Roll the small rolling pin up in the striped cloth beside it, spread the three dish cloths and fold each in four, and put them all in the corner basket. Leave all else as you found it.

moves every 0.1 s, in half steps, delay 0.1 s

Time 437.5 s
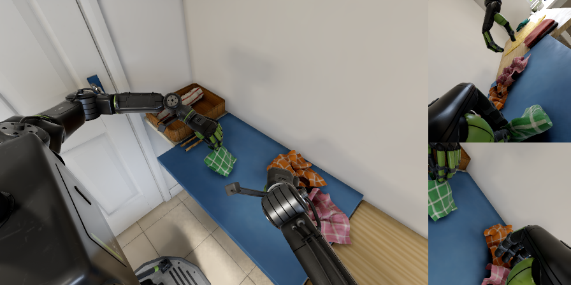C545 R538631330504599514530486594041t515519624i521575625m504575625r487575621l472578609e552583227 L498643388542590489427541556001t514463624i518447626m504449625r487454622l472451609e390598397

R499452497e501460503 L498452499e500458500
R499448497e501456503 L498448499e502456501
R499454497e501460503 L499454497e502460501
R498462499e501464503 L499462497e503464499
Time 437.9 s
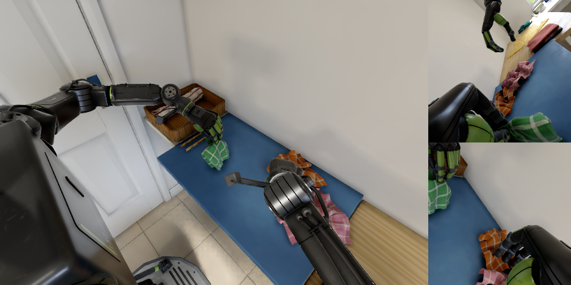C545 R538622330504599514530486594041t515519624i521575625m504575625r487575621l472578609e552574227 L498632388542590489428541556001t514463624i518447626m504449625r487454622l472451609e389589397

R500466500e499464502 L499466497e503464499
R501474498e499468502 L501472498e505468497
R499488497
hold
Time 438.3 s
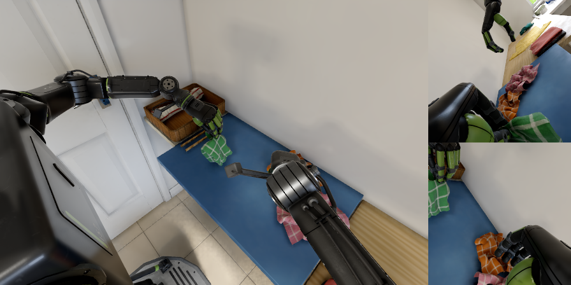C545 R539616330504599514530486594041t515519624i521575625m504575625r487575621l472578609e552568227 L499627389542590489427541556001t514463624i518447626m504449625r487454622l472451609e390583396

hold
hold
L498496499
hold
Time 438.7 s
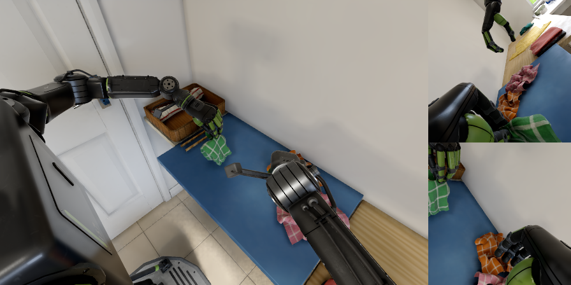C545 R538617330504599514530486594041t515519624i521575625m504575625r487575621l472578609e552568227 L499628388542590489427541556001t514463624i518447626m504449625r487454622l472451609e390583396

hold
L498496499
L498492508502494501500
L496486518504484501500
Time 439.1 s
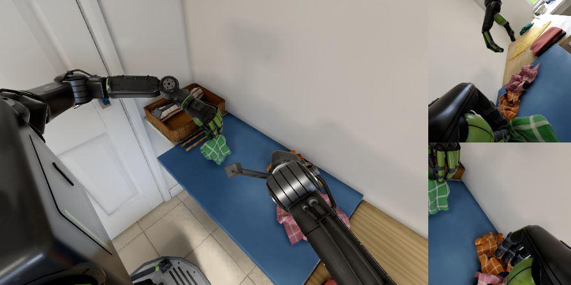C545 R538617330504599514530486594041t515519624i521575625m504575625r487575621l472578609e552568227 L498627389542590490427540555001t514463624i518447626m504449625r487454622l472451609e389583396

L497478528506476502500
L497474537506472500500
L497472541508470501500
L495472541508468502500
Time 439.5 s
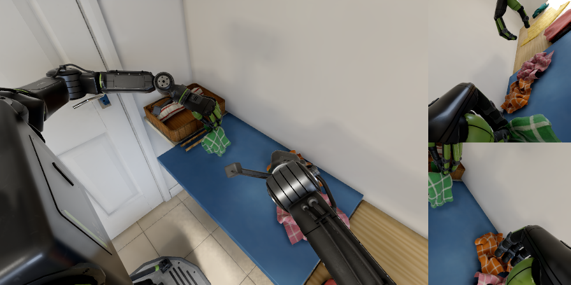C545 R538616330504599514530486594041t515519624i521575625m504575625r487575621l472578609e552568227 L498623398542591503417537541001t514463624i518447626m504449625r487454622l472451609e385577397

L498470539508468502500
L498472539508470502500
L497476543506470500500e494470504
L493482548504468499500
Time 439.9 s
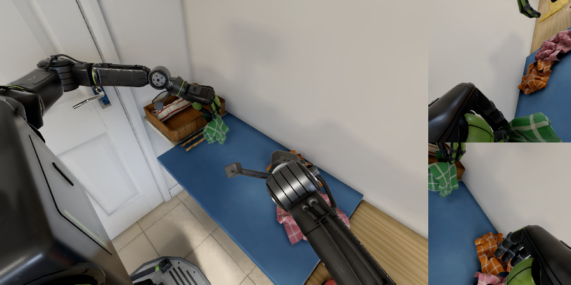C545 R538617330504599514530486594041t515519624i521575625m504575625r487575621l472578609e552568227 L497617407539591517409535523001t513463624i518447626m504449625r487454622l472451609e383570398

L490488551503468499500
L489492555501468498500
L488494557501468498500
L488496557501466498500
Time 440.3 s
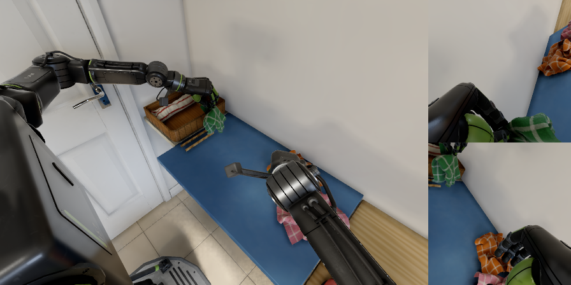C545 R538616330504599514530486594041t515519624i521575625m504575625r487575621l472578609e552568227 L495616418535590525407535504001t513463624i518447626m504449625r487454622l472451609e382569398

L489496555501466498500
L491496556501468498500
L490494558501468498500
L488494557501468496500
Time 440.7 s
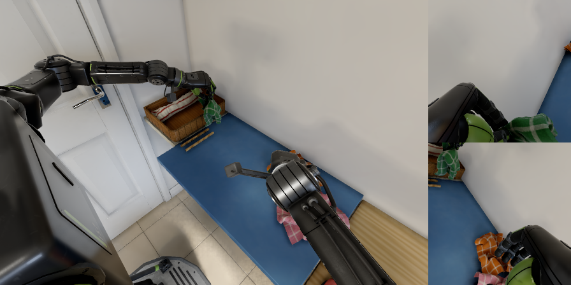C545 R538616330504599514530486594041t515519624i521575625m504575625r487575621l472578609e552568227 L493615431530590533409537482001t513463624i518447626m504449625r487454622l472451609e382572398

L484498562501468496500
L481500567501468496500
L479500571504468495500
R499498497 L479500571504470495500
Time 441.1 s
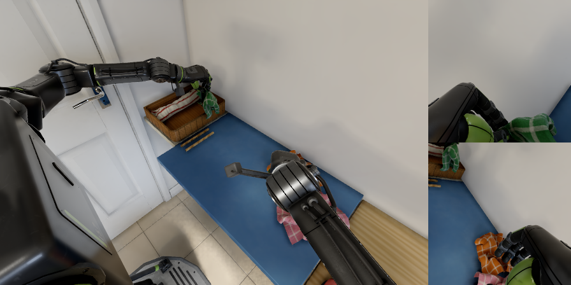C545 R538616330504599514530486594041t515519624i521575625m504575625r487575621l472578609e552568227 L488616448523589540418540459001t513463624i518447626m504448625r487454622l472451609e384576397

L481500572502470494500
L482502570502468494500e527510502
L486512565504472495500
L488522557504476495500
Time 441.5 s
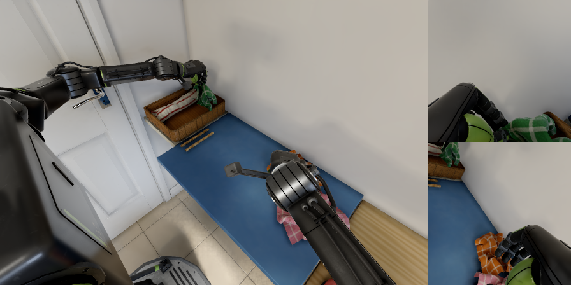C545 R538616330504599514530486594041t515519624i521575625m504575625r487575621l472578609e552568227 L484617463517587546431544443001t512463624i518447626m504448625r487454622l472451609e389579398

L494538544503484497500
L500546532505490497500
L502542521505494497500
L502532513503496497500
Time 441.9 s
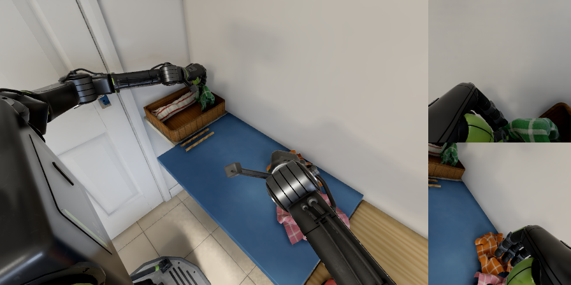C545 R538617330504599514530486594041t515519624i521575625m504575625r487575621l472578609e552568227 L484627471515586549437546438001t512463624i518447626m504448625r487454622l472451609e394585396

L500514506
L500502500
hold
hold
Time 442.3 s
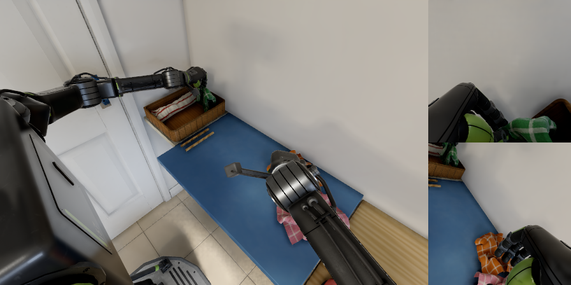C545 R538616330504599514530486594041t515519624i521575625m504575625r487575621l472578609e552568227 L484629473515586550438547437001t512463624i518447626m504448625r487454622l472451609e396586396

hold
hold
hold
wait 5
L498502499499502497500
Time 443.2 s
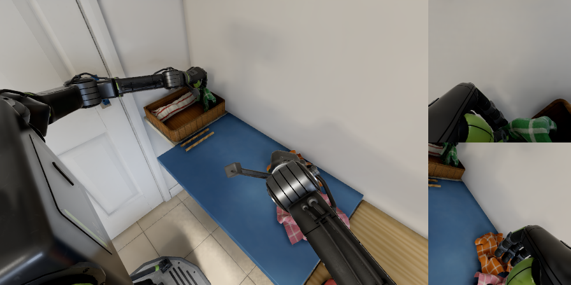C545 R538616330504599514530486594041t515519624i521575625m504575625r487575621l472578609e552568227 L484629473515586550438547438001t512463624i518447626m504448625r487454622l472451609e396586396

L498506499496504494500
L498512499494504492500
L498516499493506489500
L501518498492508487500
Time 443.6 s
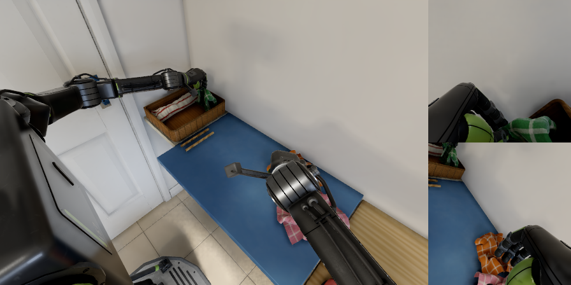C545 R538616330504599514530486594041t515519624i521575625m504575625r487575621l472578609e552568227 L484631473520586546438548438001t512463624i518447626m504448625r487454622l472451609e395587396

L498518499492508487500
L496520494493508489500
L488520490495506490500
L482522484494504492500
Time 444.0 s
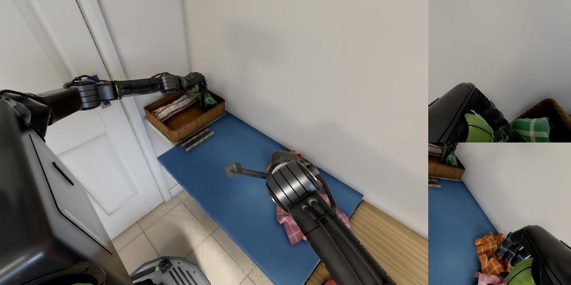C545 R538617330504599514530486594041t515519624i521575625m504575625r487575621l472578609e552568227 L484637472531586539439550439001t512463624i518447626m504448625r487454622l472451609e394589395

L477524480496504494500
L474526477497502497500
L474528475497502497500
L476526476
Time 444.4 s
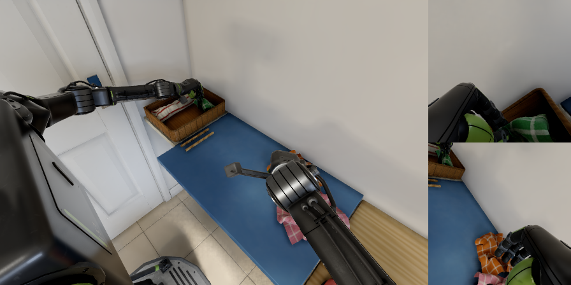C545 R538616330504599514530486594041t515519624i521575625m504575625r487575621l472578609e552568227 L479643468535587536439550438001t512463624i518447626m504448625r487454622l472451609e388592392

L476524476
L474524475
L474526475
L474526477
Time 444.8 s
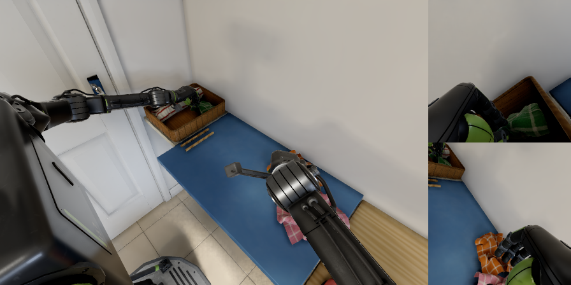C545 R538616330504599514530486594041t515519624i521575625m504575625r487575621l472578609e552568227 L474648463535587536439550438001t512463624i518447626m504448625r487454622l472451609e384596389

L476526476
L479524479
L481522479
L484516484
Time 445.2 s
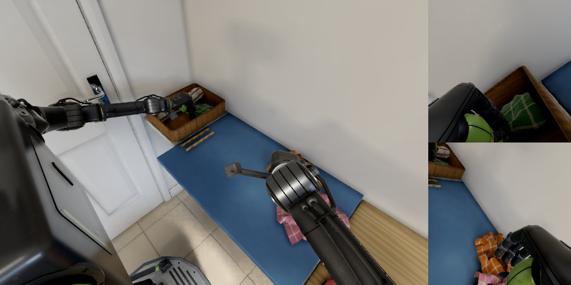C545 R538616330504599514530486594041t515519624i521575625m504575625r487575621l472578609e552568227 L469655459535586536439550439001t512463624i518447626m504448625r487454622l472451609e379602384

L490512486
L494506492
hold
hold
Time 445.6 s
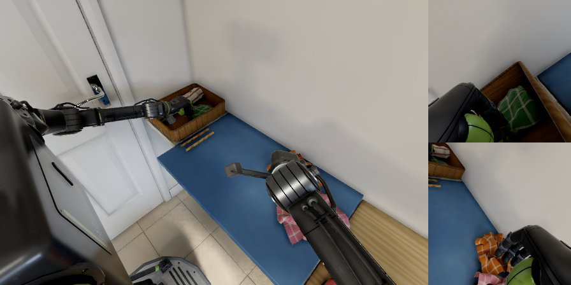C545 R538616330504599514530486594041t515519624i521575625m504575625r487575621l472578609e552568227 L468657457535586536439550438001t512463624i518447626m504448625r487454622l472451609e378603382

hold
Lt505481493i502513495m501504498r500497500l499498500
L499496497t504494497i502501499m500494500r500492500l498491501
Lt503509500i502487500m500484501r499482501l499480501
Lt502515500i501482499m500487499r500481500l500479500
Lt501517501i501482499m500486500r501487500l501486499
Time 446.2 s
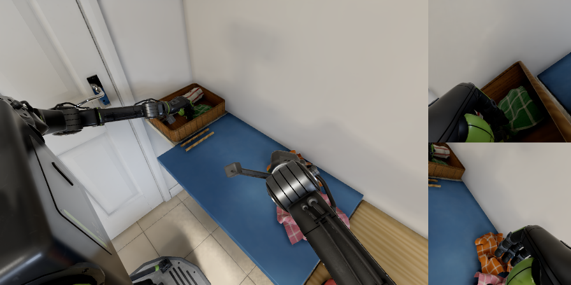C545 R538616330504599514530486594041t515519624i521575625m504575625r487575621l472578609e552568227 L468657457535587536439550438011t515466623i520441626m504438626r487441622l471438610e378603382

Lt500509501i500491500m500493500r501491499l501493499
Li500498500l501497500
Lr500496500
L499496497
